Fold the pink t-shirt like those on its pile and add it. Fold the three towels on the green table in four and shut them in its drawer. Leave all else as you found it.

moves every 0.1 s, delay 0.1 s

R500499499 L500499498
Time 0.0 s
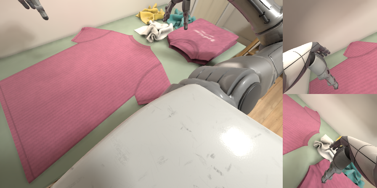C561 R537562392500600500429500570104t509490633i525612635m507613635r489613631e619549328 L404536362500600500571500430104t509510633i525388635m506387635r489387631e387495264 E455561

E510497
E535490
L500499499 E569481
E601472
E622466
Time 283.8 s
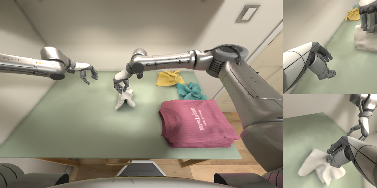C549 R467605356501600500400501492001t518545633i527562635m506563636r489557632e575542335 L413603377500600500450500414040t514478634i525421636m507421636r489421631e360510288 E500549

R501484488500502498500t503529485
R500486487500501496500t503530485
R500487484501501493500t503530485i492482493r500499499
R501489482501502492500t503530485
R501491482500502492500t503530484i493482492e488481501
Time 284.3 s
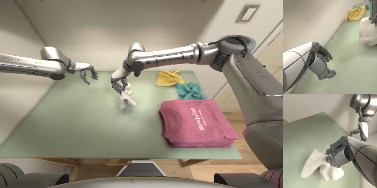C549 R467599350508600500400508494000t518546633i527560635m507562635r489556631e574536335 L413603377500600500450500414040t514478634i525421636m507421636r489421631e360510288 E500549

R501494484500501493500t503530485i495480491m499488495r500499500
R501495487500501495500t503530485
R502497491500501497500t503530485
R502498496500500498500t503530484
Rt504531484
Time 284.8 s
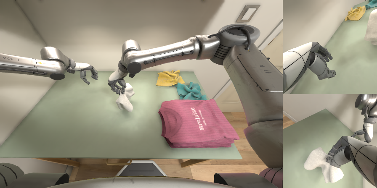C549 R468596344518598500402518497000t518546633i519562636m506558635r489554631e570529336 L413603377500600500450500414040t514478634i525421636m507421636r489421631e360509288 E500549

Rt504531484
Rt504531484
Rt504531484
Rt504531484
Rt504531484
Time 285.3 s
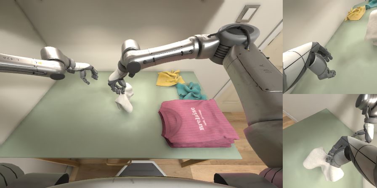C549 R468596344518598500402518496000t518546633i519562636m506558635r489554631e570529336 L413603377500600500450500414040t514478634i525421636m507421636r489421631e360509288 E500549

Rt504531484
Rt504531484
Rt504531484
Rt504531484
Rt504531484
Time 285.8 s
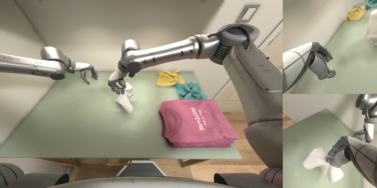C549 R468596344518598500402518496000t518546633i519562636m506558635r489554631e570529336 L413603377500600500450500414040t514478634i525421636m507421636r489421631e360510288 E500549

Rt504531484
Rt504531484
Rt504531484
Rt504531484
Rt504531484
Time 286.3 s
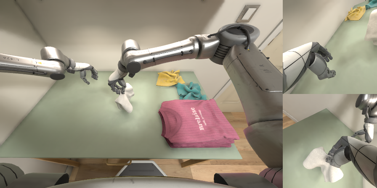C549 R468596344518598500402518496000t518546633i519562636m506558635r489554631e570529336 L413603377500600500450500414040t514478634i525421636m507421636r489421631e360510288 E500549

Rt504531484
Rt504531484
Rt504531484
Rt504531484
Rt504531484
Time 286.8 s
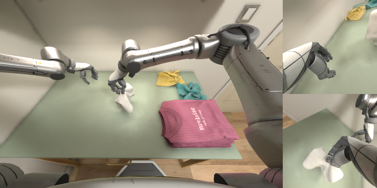C549 R468596344518598500402518496000t518546633i519562636m506558635r489554631e570529336 L413603377500600500450500414040t514478634i525421636m507421636r489421631e360510288 E500549

Rt504531484
Rt504531484
Rt504531484
Rt504531484
Rt504531484 L501499498501501500500
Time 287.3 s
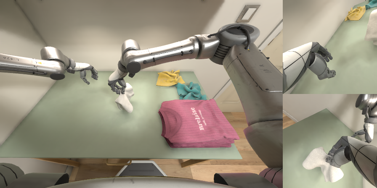C549 R468596344518598500402518496000t518546633i519562636m506558635r489554631e570529336 L413603377500600500450500414040t514478634i525421636m507421636r489421631e360510288 E500549

Rt504531484 L501500496501503500500
Rt504531484 L502501494502506498500
Rt504531484 L502503493503510497500e499502499
Rt504531484 L502504492503512497500e498504499
Rt504531484 L502505491503513497500e497506499
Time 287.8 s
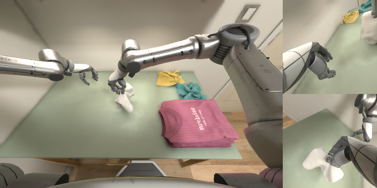C549 R468596344518598500402518496000t518546633i519562636m506558635r489554631e570529336 L413604375504600504439505421040t514478634i525421636m507421636r489421631e359510286 E500549

Rt504531484 L503505491503513496500e496509499
Rt504531484 L503505491504514496500e494515498
Rt504531484 L503504490504514497500
Rt504531484 L503504490503514497500
Rt504531484 L503504491503514496500
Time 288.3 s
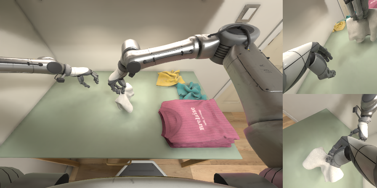C549 R468596344518598500402518496000t518546633i519562636m506558635r489554631e570529335 L414606371511599508423514437040t514478634i525421636m507421636r489421631e356515284 E500549

Rt504531484 L502504492503513496500
Rt504531484 L502503493502510497500
Rt504531484 L502501495502507498500
Rt504531484 L502500496501505499500
Rt504531484
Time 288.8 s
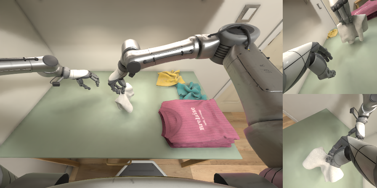C549 R468596344518598500402518496000t518546633i519562636m506558635r489554631e570529336 L415608368518598510414521454040t514478634i525421636m507421636r489421631e352525282 E500549

Rt504531484
Rt504531484
Rt504531484
Rt504531484
Rt504531484
Rt504531484
R498499500500501502500t504531484
R494498504500500505500t504531484
R491497508500500508500t504531484
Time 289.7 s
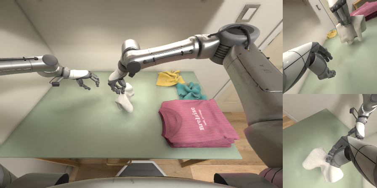C549 R467596344516599500401516497000t518546633i519562636m506558635r489554631e570530336 L416608368518598510414521454040t514478634i525421636m507421636r489421631e352525282 E500549

R488497511500500511500t504531484
R490498511500500514500t504531484
R494499509500500516500t504531484
R501502506500501516500t504531484
R508508503500501515500t504530484i502478490
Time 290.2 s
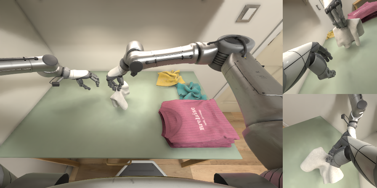C549 R461595350494600500400494496000t518546633i519562636m506558635r489554631e577540335 L416609368518598510414521454040t514478634i525421636m507421636r489421631e352525282 E500549

R513514501500500514500t504530484
R517519501500500514500t504530484
R519520502499500512500t503530484
R518519501499500510500t503530484e521522489
R516516500500500508500t503530484
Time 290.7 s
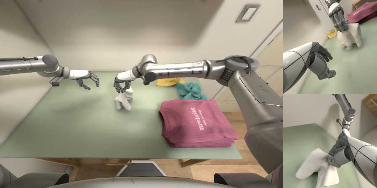C549 R467604352471596499404471497000t518546633i519562636m506558635r489554631e591555329 L415608368518598510414521454040t514478634i525421636m507421636r489421631e352525282 E500549

R516515499500500507500t503530484
R517515498500500506500t503530485
R517515499500500506500t503530485
R517514499499500506500t503530485
R517514498499500506500t503530484
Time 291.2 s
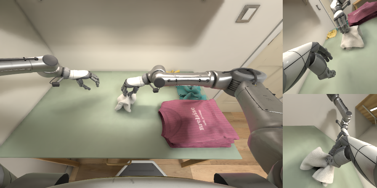C549 R475612352459591499409459497000t518546633i519563636m506558635r489554631e600564323 L415609368518598510414521454040t514478634i525421636m507421636r489421631e352526282 E500549

R517514498500500506500t503530484
R517514498500500505500t503530485
R518514499500500504500t503530485
R517514499500500504500t503530485
R516513498500500504500t503529485
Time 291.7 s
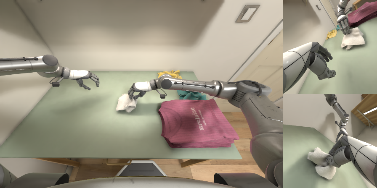C549 R483619352451587499413451497000t518547633i519563636m506559635r489554631e606572317 L415609368518598510414521454040t514478634i525421636m507421636r489421631e352526282 E500549

R515511499500500504500t503529485
R512509499t503529485
R509507499499500502500t503529485
R506504499t503529485
Rt503529485
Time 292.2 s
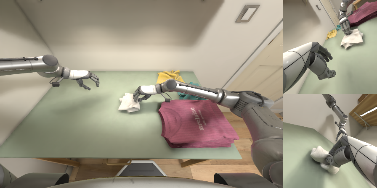C549 R489625352446584498416446497000t518547633i519563636m506559635r489554631e610582309 L415609368518598510414521454040t514478634i525421636m507421636r489421631e352526282 E500549

Rt503529485
Rt503529485
Rt503529485
Rt503529485
Rt503529485 L502499499
Rt503529485 L508501498500501500500
Rt503529485 L515504496500501501500
Rt503529485 L524506495500502502500
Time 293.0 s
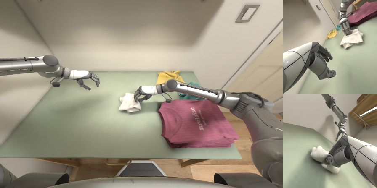C548 R490625351446584498416446497000t518547633i519563636m506559635r489554631e610582309 L417609368518598509413521455040t514478634i525421636m507421636r489421631e353526283 E500549

Rt503529485 L532508493499503502500e511496519
Rt503529485 L536509492499503502500e514495523
Rt503529485 L538509492500503502500e517492525
Rt503529485 L539510492500503502500e520490527
Rt503529485 L539510492499503502500e524488530
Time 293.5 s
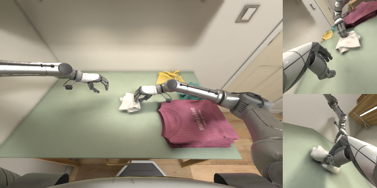C549 R490625351446584498416446497000t518547633i519563636m506559635r489554631e610582309 L434614364515599507411517459040t514478634i525421636m507421636r489421631e360522294 E500549

Rt503529485 L536509492499503501500e527485530
Rt503529485 L531508493500503501500e530482529
Rt503529485 L524506494500502501500e529483525
Rt503529485 L517503496500501501500e524486519
Rt503529485 L509501497e513494510
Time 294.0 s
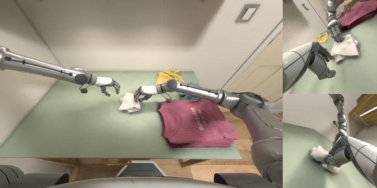C549 R490625351446584498416446497000t518547633i519563636m506559635r489554631e610582309 L449619362513599505408514463040t514478634i525421636m507421636r489421631e371514306 E500549

Rt503529485
Rt503529485
Rt503529485
Rt503529485
Rt503529485
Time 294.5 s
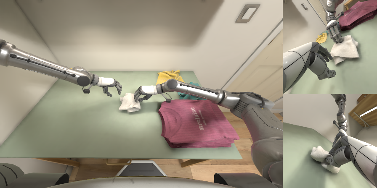C549 R490625351446584498416446497000t518547633i519563636m506559635r489554631e610581309 L451619361513599505408514463040t514478634i525421636m507421636r489421631e375511308 E500549

Rt503529485 L501500498
Rt503529485
Rt503529485 L501500498
Rt503529485
Rt503529485
Rt503529485
Rt503529485 L502501497500500501500
Rt503529485 L503504494499499501500
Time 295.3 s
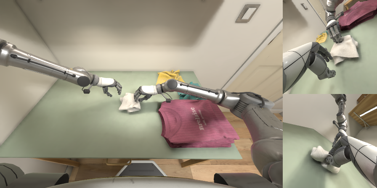C549 R490625351446584498416446497000t518547633i519563636m506559635r489554631e610581309 L451620361513599505408514463040t514478634i525421636m507421636r489421631e375511308 E500549

Rt503529485 L505506492499498502500
Rt503529485 L505509492499497503500
Rt503529485 L506509494499496505500
Rt503529485 L507510496498495505500
Rt503529485 L508508500498496505500e538493517
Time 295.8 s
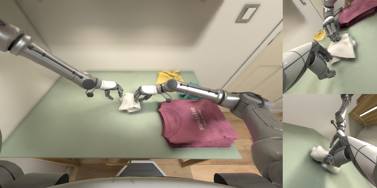C549 R490625351446584498416446497000t518547633i519563636m506559635r489554631e610581309 L453625358507600503410508457040t514478634i525421636m507421636r489421631e396499318 E500549

Rt503529485 L510508502498496505500e533498515
Rt503529485 L510508502499497504500
Rt503529485 L507509501499499503500
Rt503529485 L503509500499500503500
Rt503529485 L501508499
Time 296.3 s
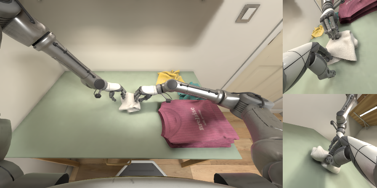C549 R490625351446584498416446497000t518547633i519563636m506559635r489554631e610582309 L456630359501600500412501453040t514478634i525421636m507421636r489421631e409500324 E500549

Rt503529485 L501505499500500501500
Rt503529485
Rt503529485
Rt503529485
Rt503529485
Rt503529485 Lt501496500i500504500m500504500r500503500
Rt503529485 Lt501495500i500506500m500505500r500505500
